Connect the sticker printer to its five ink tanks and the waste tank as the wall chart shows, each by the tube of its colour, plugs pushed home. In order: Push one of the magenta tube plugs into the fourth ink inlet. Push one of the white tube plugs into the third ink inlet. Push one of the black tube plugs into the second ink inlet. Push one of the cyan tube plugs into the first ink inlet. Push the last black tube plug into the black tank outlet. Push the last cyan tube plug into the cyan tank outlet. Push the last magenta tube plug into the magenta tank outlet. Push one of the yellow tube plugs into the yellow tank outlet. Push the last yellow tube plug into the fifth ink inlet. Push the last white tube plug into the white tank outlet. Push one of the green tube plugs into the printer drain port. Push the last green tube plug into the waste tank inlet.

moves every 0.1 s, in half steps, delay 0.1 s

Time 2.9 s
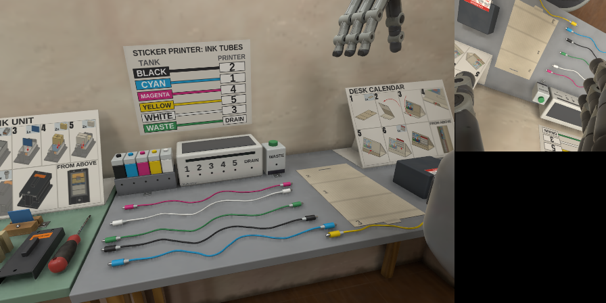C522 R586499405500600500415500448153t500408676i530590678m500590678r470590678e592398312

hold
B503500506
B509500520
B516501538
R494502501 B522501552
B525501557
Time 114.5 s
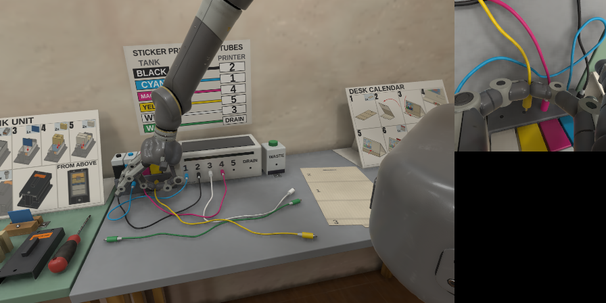C522 R440590412467594507408469476000t500488658i530596675m500508660r470597675e523454374

R501498509486494498500
R504496514484494497500
R503496511484492497500
R501496511483492495500
R499498510485492495500
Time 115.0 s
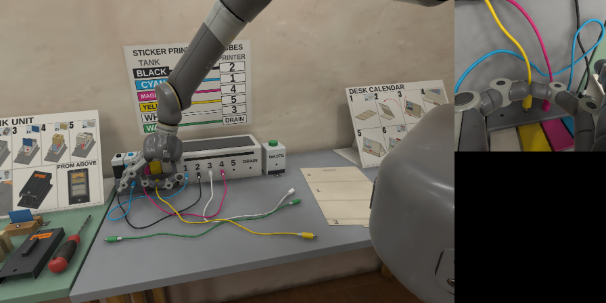C522 R440590414470595493408469475000t500488658i530595676m500508660r470595676e527461379

R499502510
R499504508
R498504508
R495506509
R497504510
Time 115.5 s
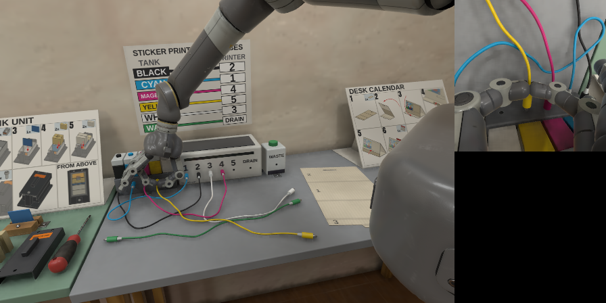C522 R440590416471595488409469474000t500488658i530595676m500508660r470595676e527467381

R499502510
R499498510504500501500
R497498510508500502500
R497496510513500504500
R497496510517500505500
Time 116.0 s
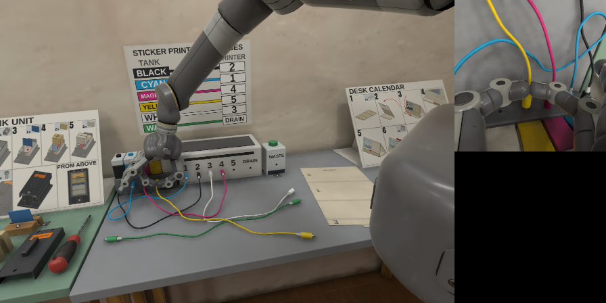C522 R439591417470595491409469473000t500487658i530595676m500508660r470595676e527468381

R498494512515500505500
R498492514513500504500
R497492516510498503500
R498490518
R498490520504500501500t500516489r500500501
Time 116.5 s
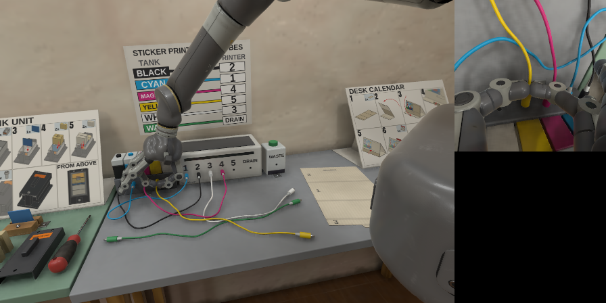C522 R439591418468595500410469469000t500487659i530595676m500508660r470595676e526463379

hold
R498490520
hold
R498492514
hold
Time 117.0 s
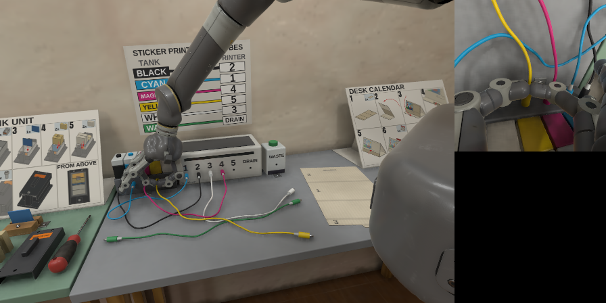C522 R439591419468595500410469469000t500487659i530595676m500508660r470595677e527463379

Rm500476483
R500494506t500512491i500505498m500481487r500505497
R500498500502500501500t500502497i500515492m500496495r500516491
R501500498500500500500t500492500i500522487m500509499r500522486
Rt500490501m500512500r500517490
R501498498t500490501i500515489m500514501r500515489
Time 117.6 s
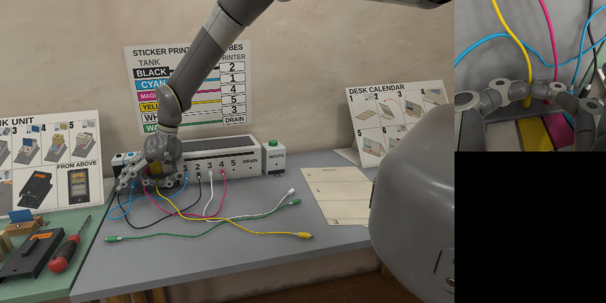C522 R439591419468595500410469469000t500486658i530608669m500509659r470608669e527463379

Rt500495499i500510492m500507501r500510492
R499500497m500502500
R500500500t500500499r500505496
R503494497500502500500
R510480488500506500500
